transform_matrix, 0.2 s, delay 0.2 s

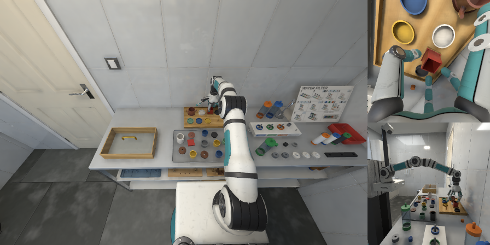R 788 -53 92, 0 0 -100, 90 -44 0, 62, tips 0 -39 147, 112 -36 130, 23 32 147, -23 31 147, -112 -36 129. Base. Camera 21 185 820, 64 -1 -77, -1 -100 0
matrix: 0.441 0.898 0.003 0.788 0.898 -0.441 -0.001 -0.053 0.000 0.003 -1.000 0.092; gripper: 0.062; thumb: 0.000 -0.039 0.147; index: 0.112 -0.036 0.130; middle: 0.023 0.032 0.147; ring: -0.023 0.031 0.147; little: -0.112 -0.036 0.129
base: 0.000 0.000 0.000

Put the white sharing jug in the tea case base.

matrix: 0.386 0.922 -0.005 0.727 0.922 -0.386 -0.003 0.003 -0.004 -0.003 -1.000 0.101; index: 0.112 -0.036 0.129; little: -0.112 -0.036 0.130
